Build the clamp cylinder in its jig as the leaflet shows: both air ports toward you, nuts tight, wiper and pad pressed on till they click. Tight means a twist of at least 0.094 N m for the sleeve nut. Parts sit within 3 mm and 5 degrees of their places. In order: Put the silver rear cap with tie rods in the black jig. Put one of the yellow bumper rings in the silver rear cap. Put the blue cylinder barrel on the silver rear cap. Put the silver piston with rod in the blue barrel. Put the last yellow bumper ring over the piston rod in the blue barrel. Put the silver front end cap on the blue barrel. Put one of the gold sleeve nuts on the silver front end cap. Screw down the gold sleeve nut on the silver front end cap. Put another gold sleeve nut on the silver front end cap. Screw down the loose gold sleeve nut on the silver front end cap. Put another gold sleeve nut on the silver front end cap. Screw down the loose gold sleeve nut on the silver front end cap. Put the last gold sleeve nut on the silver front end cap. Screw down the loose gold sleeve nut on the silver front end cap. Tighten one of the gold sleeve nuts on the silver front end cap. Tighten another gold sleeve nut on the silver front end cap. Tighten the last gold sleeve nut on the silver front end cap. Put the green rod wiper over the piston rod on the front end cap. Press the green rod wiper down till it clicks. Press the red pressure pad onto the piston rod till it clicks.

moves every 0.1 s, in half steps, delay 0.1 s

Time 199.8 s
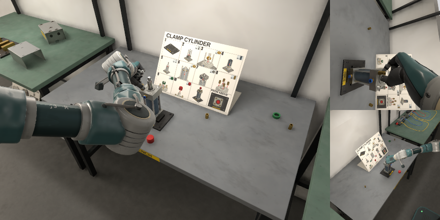C542 R469644447550586512477499597001t515535624i516558625m506544566r490540558l478540553e473591338

R498498508498610498500e412516597
R500496508498612498500e410490609
R502496508500608498500t502511497m500501499r500501499l500501499e404474610
R504496506500600498500e400460606
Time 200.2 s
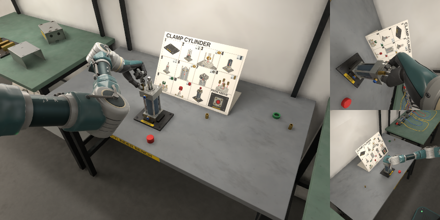C542 R469644448542586471557500582002t515534624i516557625m506545563r490541557l478541551e452595360

R500496502498566498500
R496496498498530498500i501492497r499502499
hold
Rt503514496
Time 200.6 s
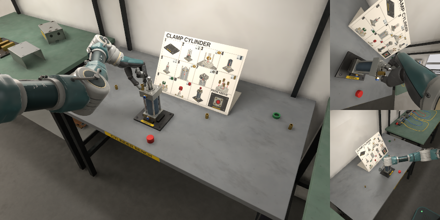C542 R469644448532586460579500562003t514533624i516557625m506545563r490543556l478542551e443591369

hold
hold
hold
R496496498
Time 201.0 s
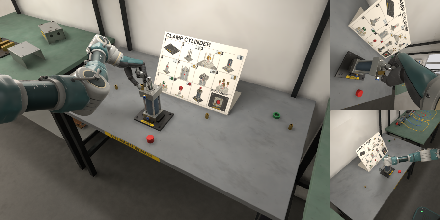C542 R469644448532586460579500562002t515535624i516558625m506545563r489543556l478542551e443591369

hold
hold
R496496498500488500500t501507498i501494498
R494496498500470500500t500501500i500499500
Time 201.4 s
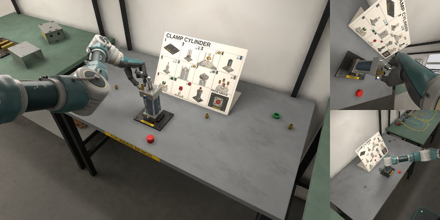C542 R468644447532586460578500562002t515535624i516558625m506545563r489543556l478542551e443591369

R492498496500446500500t500499500i500501500
R492498494500426500500t500499500i500501500
R494500490500408500500t500498500i500502500
R496500488500396500500t500498500i500502500e594500404
